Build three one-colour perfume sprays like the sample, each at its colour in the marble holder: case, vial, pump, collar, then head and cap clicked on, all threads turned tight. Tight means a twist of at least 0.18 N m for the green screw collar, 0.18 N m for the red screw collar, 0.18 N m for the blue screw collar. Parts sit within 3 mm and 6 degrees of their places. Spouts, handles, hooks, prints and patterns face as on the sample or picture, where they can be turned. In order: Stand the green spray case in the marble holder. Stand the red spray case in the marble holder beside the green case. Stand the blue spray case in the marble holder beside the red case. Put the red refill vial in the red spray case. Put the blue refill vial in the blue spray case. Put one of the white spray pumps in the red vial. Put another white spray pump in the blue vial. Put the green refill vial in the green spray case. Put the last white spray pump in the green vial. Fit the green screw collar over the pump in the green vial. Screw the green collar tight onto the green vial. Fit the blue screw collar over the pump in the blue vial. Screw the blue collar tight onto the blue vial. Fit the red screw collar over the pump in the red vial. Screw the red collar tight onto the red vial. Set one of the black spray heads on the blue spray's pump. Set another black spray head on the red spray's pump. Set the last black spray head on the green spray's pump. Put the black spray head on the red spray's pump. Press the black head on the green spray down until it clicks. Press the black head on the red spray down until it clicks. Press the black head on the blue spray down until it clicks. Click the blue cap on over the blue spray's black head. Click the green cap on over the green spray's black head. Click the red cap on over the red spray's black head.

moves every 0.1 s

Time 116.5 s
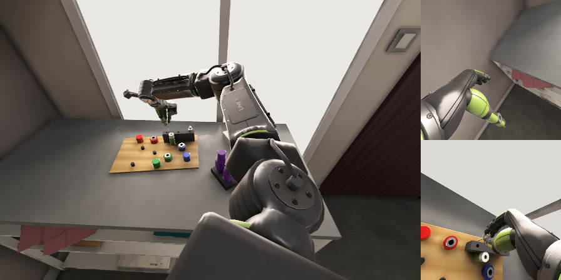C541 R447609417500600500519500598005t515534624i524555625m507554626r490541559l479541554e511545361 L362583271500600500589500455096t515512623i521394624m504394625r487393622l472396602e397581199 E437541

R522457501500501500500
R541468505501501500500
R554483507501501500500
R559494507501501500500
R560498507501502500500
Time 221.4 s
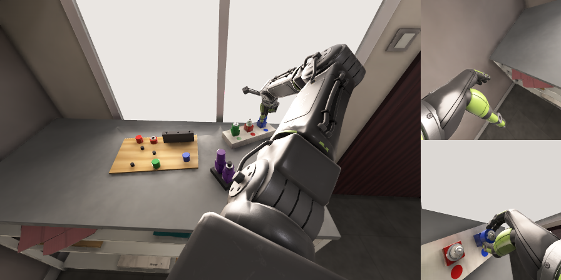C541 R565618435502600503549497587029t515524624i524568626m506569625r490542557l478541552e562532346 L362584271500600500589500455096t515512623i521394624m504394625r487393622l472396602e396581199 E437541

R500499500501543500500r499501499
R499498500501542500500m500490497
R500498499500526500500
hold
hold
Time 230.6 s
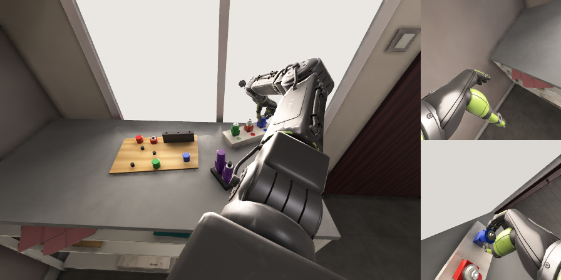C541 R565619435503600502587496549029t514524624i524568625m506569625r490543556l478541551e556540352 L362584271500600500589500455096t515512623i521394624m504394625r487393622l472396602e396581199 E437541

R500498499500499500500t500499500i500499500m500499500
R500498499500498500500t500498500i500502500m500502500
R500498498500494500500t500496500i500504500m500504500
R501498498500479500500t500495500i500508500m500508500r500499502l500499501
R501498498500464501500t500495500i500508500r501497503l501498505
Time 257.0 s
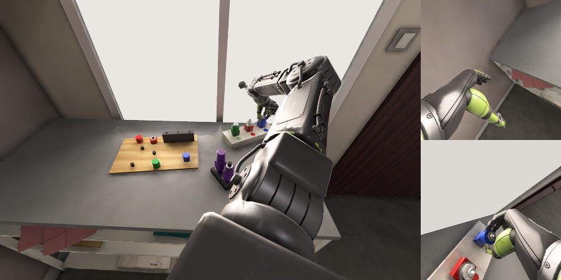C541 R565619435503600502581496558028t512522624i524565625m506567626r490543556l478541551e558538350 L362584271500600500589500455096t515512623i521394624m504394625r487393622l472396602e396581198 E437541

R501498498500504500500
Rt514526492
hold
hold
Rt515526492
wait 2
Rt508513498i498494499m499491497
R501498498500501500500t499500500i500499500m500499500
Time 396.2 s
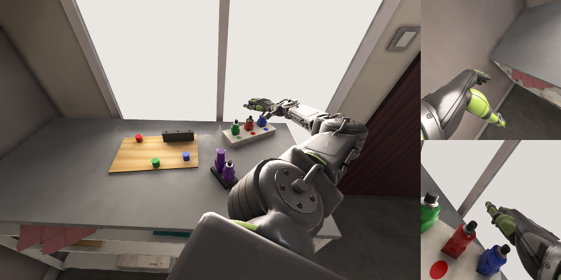C541 R556620443477588541458453577000t565596580i523581605m504584611r487578606l469569591e579568334 L362582271500600500589500455096t515512623i521394624m504394625r487393622l472396602e396580199 E437541

hold
hold
hold
R500499499
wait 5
R500489499
R500480498
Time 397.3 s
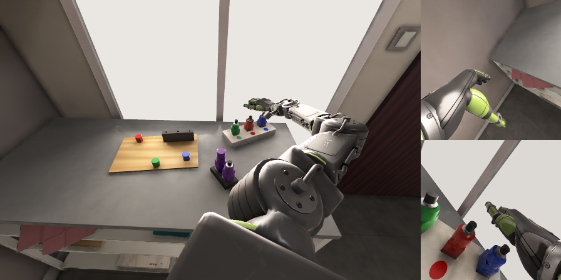C541 R556620443477588541458453577000t565596580i523581605m504584611r487578606l469569591e579567333 L362582271500600500589500455096t515512623i521394624m504394625r487393622l472396602e396580199 E437541

R499474496497500498500e504479500
R498473494494500497500
R495480492490500495500
R493488489486500492500
R491490487485500491500
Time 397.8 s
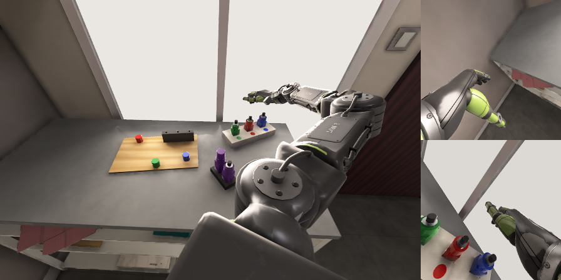C541 R554608440485595528454468583000t565596580i523581605m504584611r487578606l469569591e579549335 L362583271500600500589500455096t515512623i521394624m504394625r487393622l472396602e396580199 E437541

R491490485485501492500
R491490484485501492500
R491489484486500492500
R493491487490500494500
R496494490494500496500
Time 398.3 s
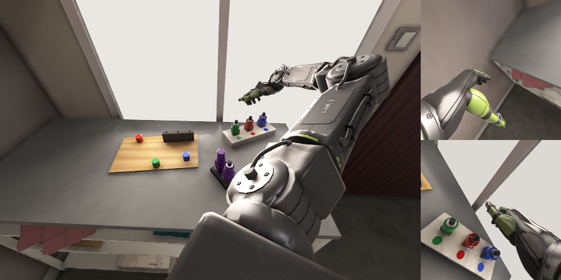C541 R549603431499600503452497588000t565596580i523581605m504584611r487578606l469569591e573533338 L362583271500600500589500455096t515512623i521394624m504394625r487393622l472396602e396580199 E437541

R498496494497500498500
R499497497499500500500
hold
hold
hold
Rt507491506i500502506m500501501
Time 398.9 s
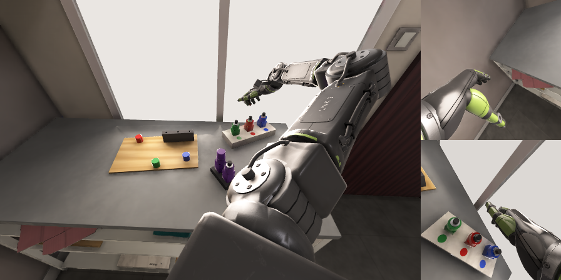C541 R549603430500600500452500588000t565596580i523581605m504584611r487578606l469569591e572532338 L362583271500600500589500455096t515512623i521394624m504394625r487393622l472396602e396580199 E437541

Rt511463524i500510516m501506506r501489496l500496499
Rt495432540i500519519m501513511r502473484l502487496
Rt458411539i500521512m502518512r503466470l507474483
Rt443425522m501512507r501475469l509475473
Rt456453505m501509503r501487476l509484475
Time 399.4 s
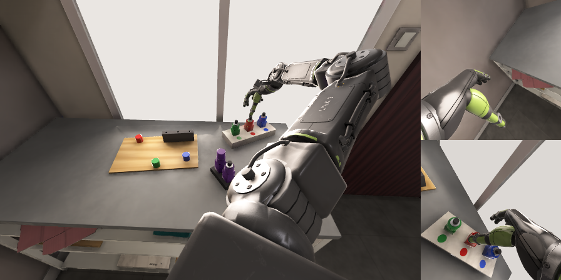C541 R549603430500600500452500588080t540509626i523605624m506603625r489544579l473544576e572532338 L362583271500600500589500455096t515512623i521394624m504394625r487393622l472396602e396580199 E437541

Rt481478497r501496488l506496486
Rt491492498l502500494
Rr501500498l501500497
Rt495503501i500496501m500496500
R500496499500496500500t498512501i500485501m500488500
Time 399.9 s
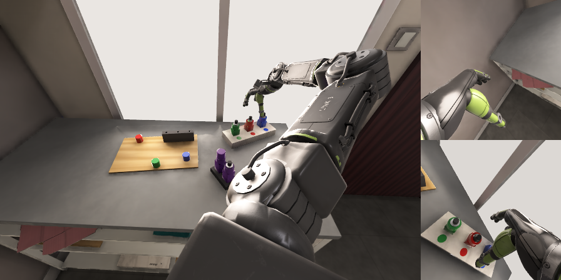C541 R549603430500600500452500588096t516488623i523605624m506606625r490540567l479540560e572532338 L362583271500600500589500455096t515512623i521394624m504394625r487393622l472396602e396580199 E437541

R499493498500491500500t499513501i500485501m500488500
R497494496500484501500t500513501i500488500m500488500
R496497495500476501500i500489500m500488500
R496500494500473500500i500489500m500488500
R496502495500474500500t500501498i500489500m500488500
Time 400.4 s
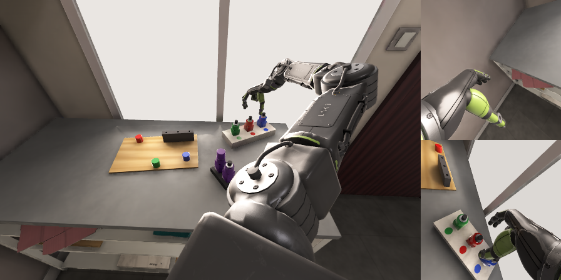C541 R547602428500600500425500566065t515504625i523583626m506586625r490540566l479539560e572539341 L362583271500600500589500455096t515512623i521394624m504394625r487393622l472396602e396580199 E437541

R497507496500481500500t500506499i500489500m500488500
R498512497500489500500t500509500i500488500m500488500
R500509497t500511500i500495500m500490500
Rt500511500i500495500m500495500
R501499499t500510500m500497500
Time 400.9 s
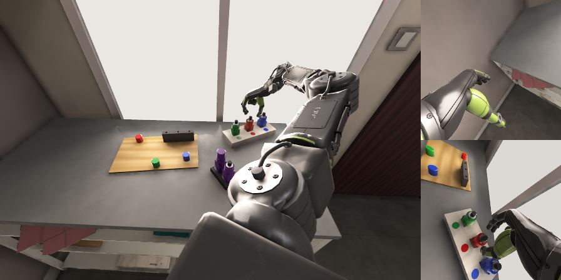C541 R546606427500600500414500551039t515515625i523570626m506570625r490540566l479539560e569544344 L362583271500600500589500455096t515512623i521394624m504394625r487393622l472396602e396580199 E437541

R500499499500500500500t500503500i500498500m500499500
Rt500504499i500497499m500496499r500500498l500500499
Rt500502500i501500500m500499500r499500500l500499500
Rt500506499i500498499m500498499r500500499l500500499
Rt500501500i500501500m500501500r500500501l500500501
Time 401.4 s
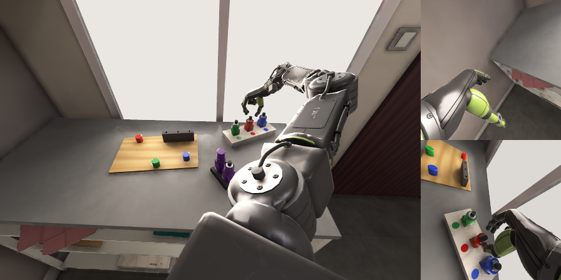C541 R546606427500600500414500551028t515523624i524567625m506567625r490540565l479539559e569544344 L362583271500600500589500455096t515512623i521394624m504394625r487393622l472396602e396580199 E437541

Rt500505499i500498499m500499499r500500499l500500499
Rt500501500i500501500m500501500r500500501l500500501
Rt500505499i500499500m500498500r500500499l501500499
Ri500499500r500500497l501500497
Rl501500497
Rt500498501i500502501m500502501r500500501l500500501
Rr500500502l500500502
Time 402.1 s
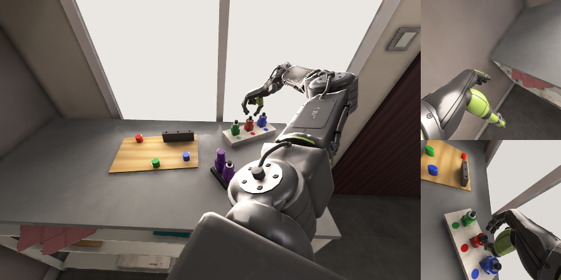C541 R546606427500600500414500551024t515527624i524567625m506566625r490540564l479539558e569544344 L362583271500600500589500455096t515512623i521394624m504394625r487393622l472396602e396580199 E437541

hold
Ri500501500r500500501l500500501
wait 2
R501504499
R501509499
R500511500
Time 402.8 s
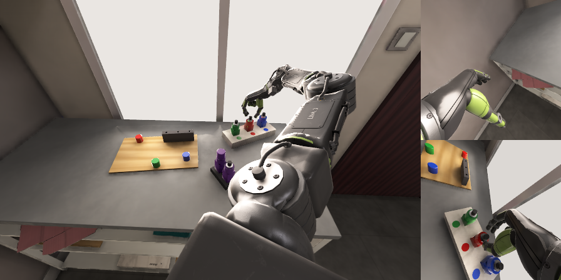C541 R547609428500600500414500551027t515525624i524568626m506568626r490540566l479539559e568545345 L362583271500600500589500455096t515512623i521394624m504394625r487393622l472396602e396580199 E437541

R500509500
R499504499
R500500498
hold
hold
Rt500505500i500494500m500494500
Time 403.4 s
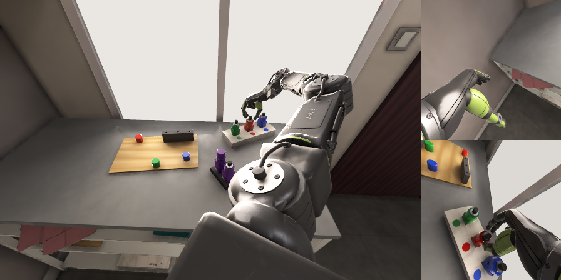C541 R547611428500600500414500551027t515525624i524568626m506568626r490540566l479539559e567546346 L362583271500600500589500455096t515512623i521394624m504394625r487393622l472396602e396580199 E437541

hold
Rt500505500i500494500m500494500
Rt500504500i500494500m500494500
Rt500504500i500494500m500494500
Rt500504500i500494500m500494500
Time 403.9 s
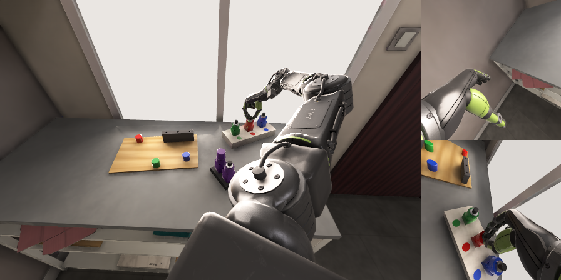C541 R547611428500600500414500551012t515532624i524559626m506559626r490540566l479539559e568546346 L362583271500600500589500455096t515512623i521394624m504394625r487393622l472396602e396580199 E437541

Rt500504500i500494500m500494500
Rt500502499i500498499m500498499
Rt500508497i499496498m500497497r500500499l500500499
Rt501514495i498495497m499495496r500500497l501500497
Rt501516495i498494498m499494497
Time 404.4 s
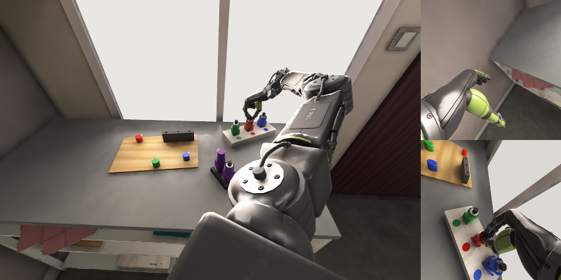C541 R547612428500600500414500551007t515534624i524557625m506556625r490540564l479539558e567546346 L362583271500600500589500455096t515512623i521394624m504394625r487393622l472396602e396580199 E437541

Rt501514496i499493498r500500497
Rm500493497r500500497l501500497
Ri499492497
Rr500500497
Ri498493497r500500497l500500498
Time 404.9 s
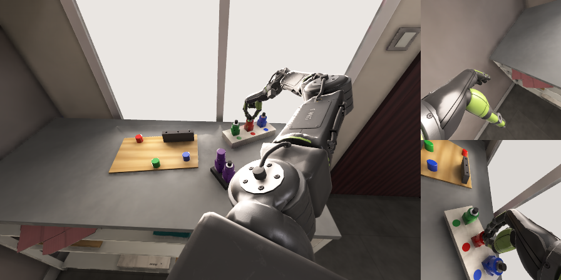C541 R547612428500600500414500551007t515534624i524556625m506556625r491540560l480539554e567546346 L362583271500600500589500455096t515512623i521394624m504394625r487393622l472396602e396580199 E437541

hold
R500498499500503500500
R500498498500506500500r499501498l500501499e505500496
R500498498500508500500
R500498499501509500500
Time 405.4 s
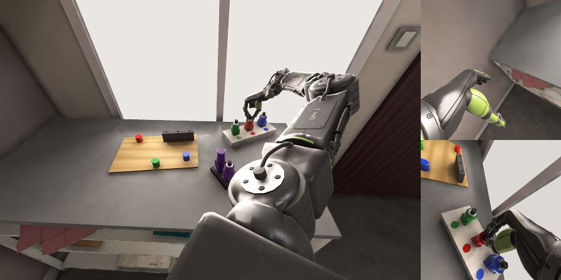C541 R547611428500600500419500559007t514534624i524556625m506556625r490540557l479540552e569545344 L362582271500600500589500455096t515512623i521394624m504394625r487393622l472396602e396580199 E437541

R500498499501507500500t502513496r500502499l500501499
R500499498500505500500
R500499499500503500500
R500498499
Rt504514496r499501499l500501499
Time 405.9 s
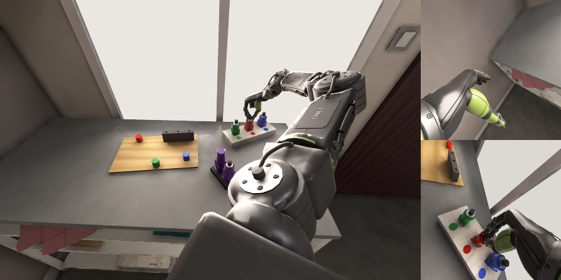C541 R547611428500600500423500564007t514534624i524556625m506556625r490542556l478541551e571543342 L362582271500600500589500455096t515512623i521394624m504394625r487393622l472396602e396580199 E437541

hold
hold
hold
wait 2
Rt502510497i499495498m500495498
R500499499500499500500t501503499i500499499m500499499
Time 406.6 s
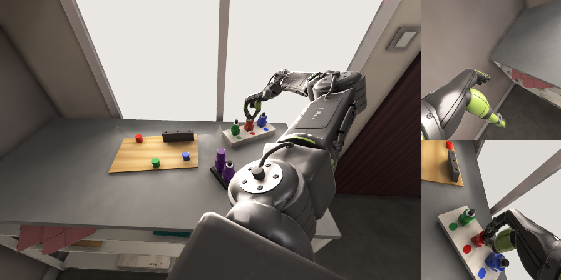C541 R547611428500600500423500564007t515534624i524556625m506556625r489543555l478542550e571543342 L362582271500600500589500455096t515512623i521394624m504394625r487393622l472396602e396580199 E437541

Rt500499500i500501500m500501500
R500498498500499500500t500497500i500503500m500503500
R500492498t500495500i500506500m500507500
R500487499500501500500t500490500i500512500m500513500r500499502l500499501
R501486499t500493500i500509500m500509500r500498506l501498505
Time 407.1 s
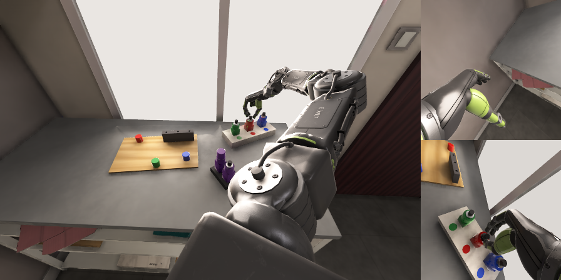C541 R547609428500600500422500563016t515530624i524561625m506561625r489543556l478542551e571542342 L362582271500600500589500455096t515512623i521394624m504394625r487393622l472396602e396580199 E437541

R500488498500501500500t500497500r500499505l501497505
R500492498r500499507l501499506
hold
Rr500499504l501500504
Rr500500502l500500502
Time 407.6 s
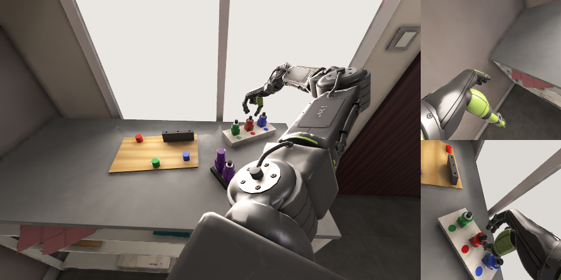C541 R547606428500600500423500564028t515525624i524568625m506569625r490540564l479539558e571541342 L362582271500600500589500455096t515512623i521394624m504394625r487393622l472396602e396580199 E437541

hold
Rr500500501
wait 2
R493497495500501500500t500492500i499508500m500508500l501500500
R485497490500503500500
R475501483501505500500
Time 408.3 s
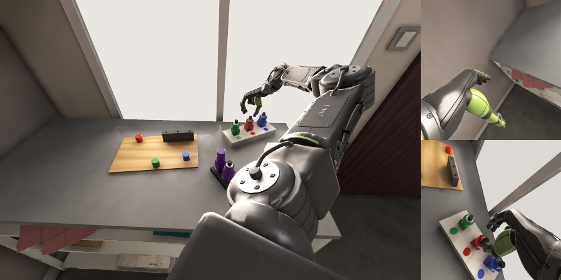C541 R544605426500600500424500565039t515520624i524574625m506574625r490540566l479539559e572539340 L362582271500600500589500455096t515512623i521394624m504394625r487393622l472396602e396580199 E437541

R465505477501506500500i500502500
R458508473500507500500e500481494
R455510471500507500500
R457509472500507500500
R462508475500507500500
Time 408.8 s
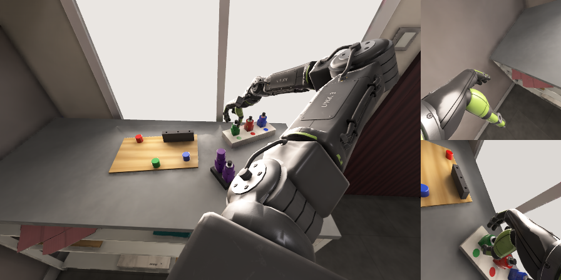C541 R522610413501600500433500574044t515517624i524576625m506577625r490540566l479539559e570526337 L362583271500600500589500455096t515512623i521394624m504394625r487393622l472396602e396580199 E437541

R466507478500506501500
R472505481500505501500
R477504484499505500500
R479504485499504500500
R476505484500504500500
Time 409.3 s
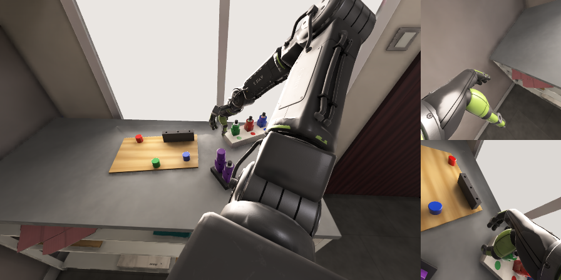C541 R507613404500600500440500580044t515517624i524576625m506577625r490540566l479539559e550510342 L362583271500600500589500455096t515512623i521394624m504394625r487393622l472396602e396580199 E437541

R469506480500506500500
R462508475500507500500e441486507
R457510473500507500500e444493505
R456510472501508500500e448498502
R460510473500508500500e456502501
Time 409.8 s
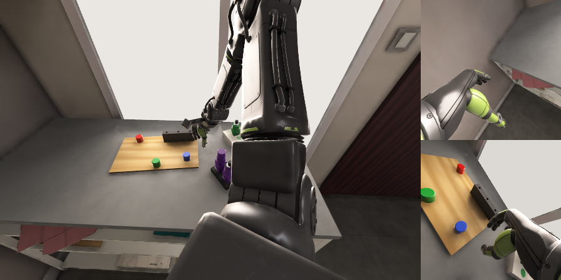C541 R484619390500600500451500587044t515517624i524576625m506577625r490540566l479539559e519503345 L362583271500600500589500455096t515512623i521394624m504394625r487393622l472396602e397580199 E437541

R465509476500507500500e465505501
R476509484500504501500e481508504
R487510490500502501500e493511507
R495506496e500508506
Re501503503
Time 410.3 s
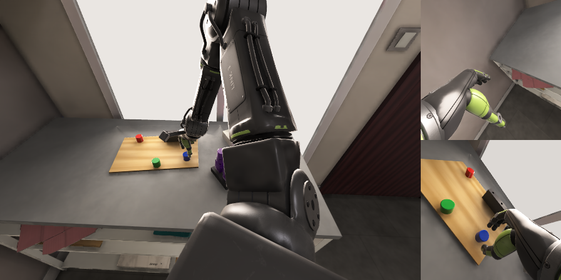C541 R472625383500600500457500590044t515517624i524576625m506577625r490540566l479539559e509507347 L362582271500600500589500455096t515512623i521394624m504394625r487393622l472396602e397580200 E437541

hold
hold
hold
hold
hold
R498506499e501509506
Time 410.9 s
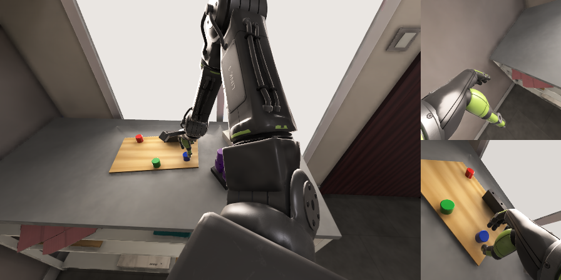C541 R472625383500600500457500590044t515517624i524576625m506577625r490540566l479539559e510507347 L362583271500600500589500455096t515512623i521394624m504394625r487393622l472396602e397580199 E437541

R496512499e503515511
R497514500e504517511
R499512500e505515509
R500506499e503509506
Re501503502
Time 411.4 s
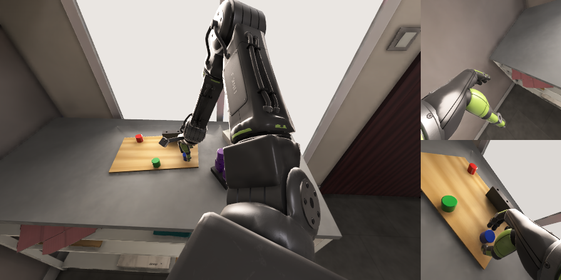C541 R471631383500600500457500590044t515517624i524576625m506577625r490540566l479539559e512514351 L362583271500600500589500455096t515512623i521394624m504394625r487393622l472396602e397580199 E437541

hold
R501499498
Rt500506500i500496500m500495500
hold
Ri500496500m500495500
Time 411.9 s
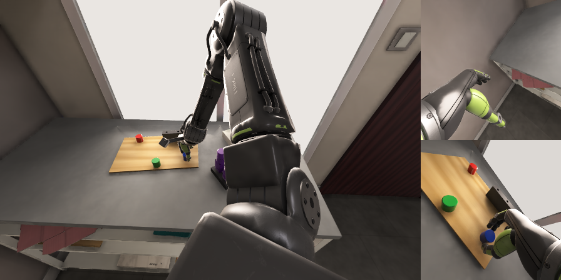C541 R471631383500600500457500590039t515520624i524574625m506574625r490540566l479539559e512514352 L362582271500600500589500455096t515512623i521394624m504394625r487393622l472396602e397580200 E437541

Rt500504500i500496500m500495500
Rt500504500i500496500m500495500
Rt500504500i500496500m500495500
Rt500501500i500496500m500499500
Rt500499500i500496501
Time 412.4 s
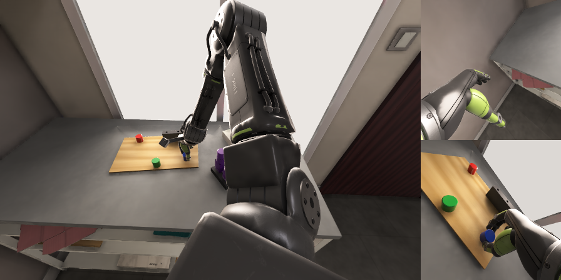C541 R471631383500600500457500590028t515525625i524568625m506568626r490540566l479539559e512514352 L362582271500600500589500455096t515512623i521394624m504394625r487393622l472396602e397580200 E437541

Rt500505499i500499500m500497499
Rt501514497i499496499m500493498r500500498l500500498
Rt502518495i499495498m500492497r500500497
Rt501516496i499494498l501500497
Rt501516496i499493498m500491497r500500497
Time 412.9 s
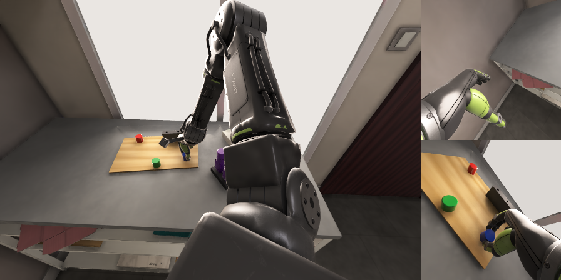C541 R471631383500600500457500590026t516527624i524568625m506567625r490540564l479539557e512514352 L362582271500600500589500455096t515512623i521394624m504394625r487393622l472396602e397580199 E437541

Ri499492498r500500497l501501498
Rl500500498
Rt500516496i499492498r500500497l500500498
Rt500517496m499490497l500500498
R500497499t501518495r500501497l500501498
R501489500i499491498r500501497l500501498e503493496
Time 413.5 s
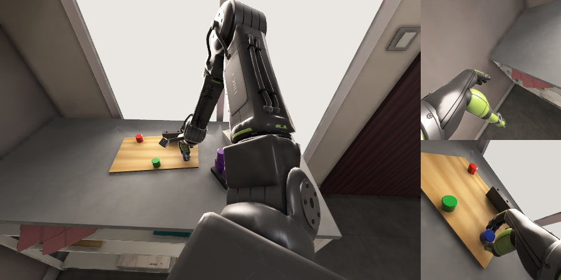C541 R471631383500600500457500590025t516527624i524567625m506567626r490540559l479540553e512514352 L362582271500600500589500455096t515512623i521394624m504394625r487393622l472396602e397580199 E437541

R504479501500501500500l500501498e511485493
R514469506500503500500t501519494m500490496r500501498e523480489
R526465513500506500500l500501499e530478485
R539472520500509500500m500489496r500502499e528481485
R547479524500510500500t501521494i498490497
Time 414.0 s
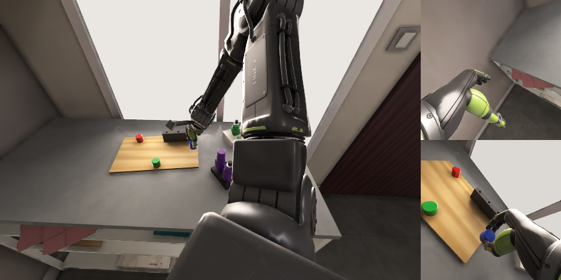C541 R479618388499600500463500593025t516527624i524567625m506567626r490541556l478541551e525504345 L362583271500600500589500455096t515512623i521394624m504394625r487393622l472396602e397580200 E437541

R551482527500511499500
R552482527500512499500
R551482527501512499500i499490497
R552482527501512499500
R551482526500511500500
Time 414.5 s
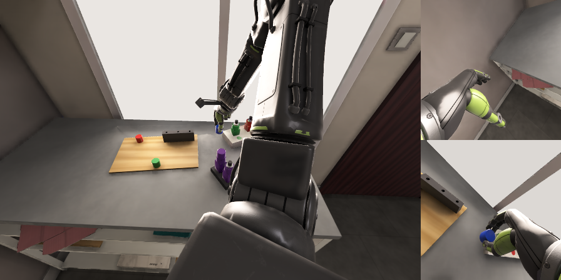C541 R507609403500600500484500599025t516527624i524567625m506567626r490543556l478542551e532499339 L362583271500600500589500455096t515512623i521394624m504394625r487393622l472396602e396580199 E437541

R552482527500512500500
R552483527500512499500
R551482527500511499500
R551482527501512499500
R552483526501512499500e494513512
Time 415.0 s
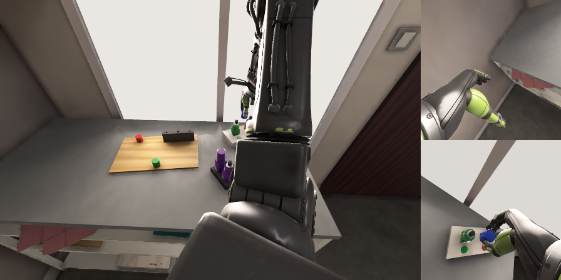C541 R536600419500600500506500600025t516527624i524567625m506567626r490543556l478542551e527500341 L362583271500600500589500455096t515512623i521394624m504394625r487393622l472396602e396580199 E437541

R552484526500511499500
R551487525500511500500
R543500522501510500500
R534515517501508499500
R520520509501505499500
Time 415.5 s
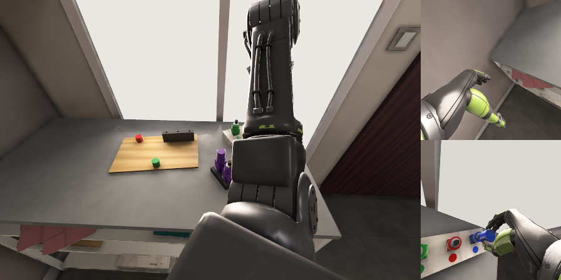C541 R563598434500600499527501596025t516527624i524567625m506567626r490543556l478542551e528513351 L362582271500600500589500455096t515512623i521394624m504394625r487393622l472396602e396580199 E437541

R508517503
R501509499
hold
hold
hold
